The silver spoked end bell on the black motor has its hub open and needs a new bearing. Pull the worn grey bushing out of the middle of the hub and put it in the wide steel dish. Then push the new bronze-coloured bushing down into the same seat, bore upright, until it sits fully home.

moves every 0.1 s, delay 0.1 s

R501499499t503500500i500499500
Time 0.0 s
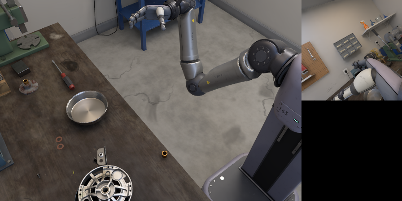C551 R494630429479499402403485521081t513490603i518589604m503590605r489590602e540698428

Rt520512500i500498501
Rt522522500i500487503
Rt518536500i501481504
Rt509541494i502480503
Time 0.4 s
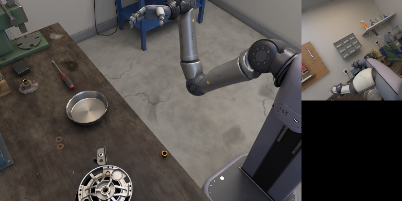C551 R494630429479499402403485521063t533509604i518578607m503590605r489590602e540698428

Rt503543487i501480501
Rt499541478i500481499
Rt495535473i499481497
Rt495522478i498483496
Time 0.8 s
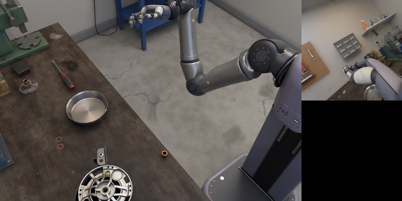C551 R494630429479499402403485521001t534558586i519554607m503590605r489590602e540698428

Ri499487496
Rt500504494i499491496
Rt507502495i500494497
Rt510503493i500496497
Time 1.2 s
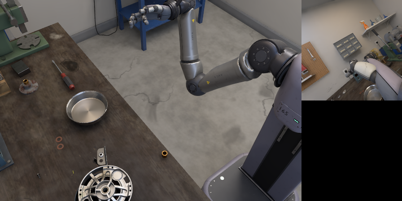C551 R494630429479499402403485521000t534570572i517540602m503590605r489590602e540698428

Rt510503491i500496496
Rt507503492
Rt504502494
hold
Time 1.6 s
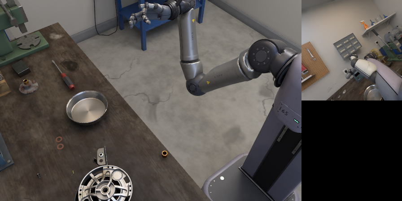C551 R494630429479499402403485521000t544573563i517536599m503590605r489590602e540698428

Rt501501498
R501499498t501501498
Rt501501497
Rt501502497
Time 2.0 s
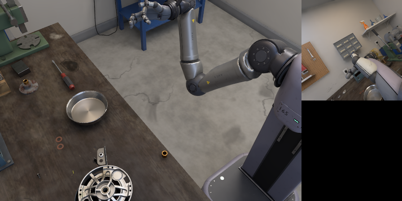C551 R494630429479499402403485521000t545575559i517536598m503590605r489590602e540698428

hold
hold
hold
R501503499e500504500
R501510499e500511500
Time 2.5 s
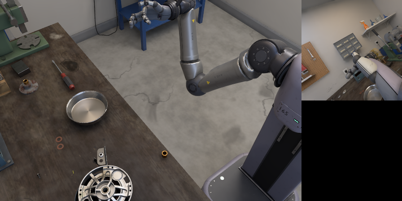C551 R494630429479499402403485521000t546577557i517536598m503590605r489590602e540698428

R501519499e500520500
R500528499e501527499
R500533499e502532498
R500534499e502533498
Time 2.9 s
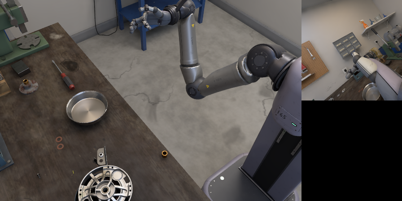C551 R494638429479499402403485521000t546577557i517536598m503590605r489590602e540706428

R501532499e501531499
R501529499e500530500
R501529499e500530500
R501530499e500530500
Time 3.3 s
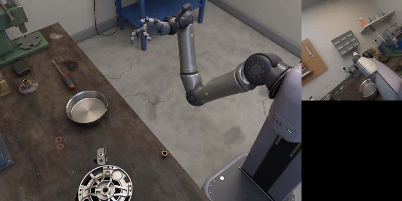C551 R494647429479499402403485521000t546577557i517536598m503590605r489590602e541713427

R501530499e500530500
R500529499e500530500
R500528499e500529501
R500525499e499527502
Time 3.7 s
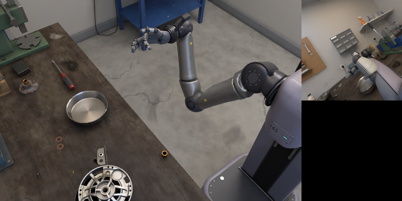C551 R494657429479499402403485521000t546577557i517536598m503590605r489590602e541725427

R501520499e497524504
R501512499
hold
hold
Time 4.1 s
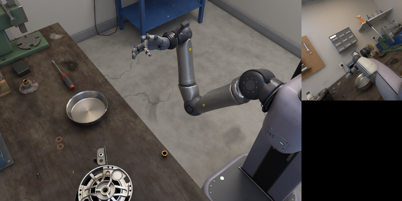C551 R494662429479499402403485521000t546577557i517536598m503590605r489590602e540730428

hold
hold
Re505503505
Re515507517
Re525510529
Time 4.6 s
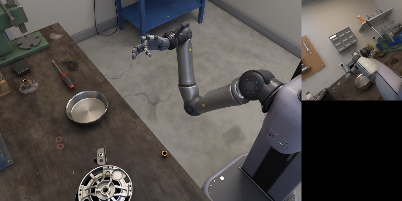C551 R494662428479499402403485521000t546577557i517536598m503590605r489590602e541731430

Re532510537
Re535507539
Re537504540
Re537500539
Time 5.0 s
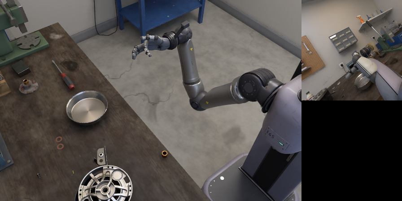C551 R494662429479499402403485521000t546577557i517536598m503590605r489590602e548734438

Re538496539
Re537492537
R500500499e537489536
Re536486534
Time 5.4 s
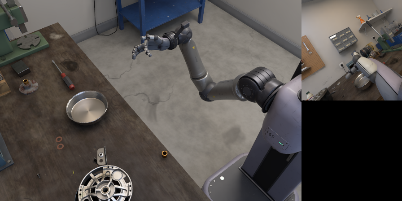C551 R494662429479499402403485521000t546577557i517536598m503590605r489590602e560733451

Re535483533
Re534480532
R500500498e532477529
R498500489503500502500e522479523
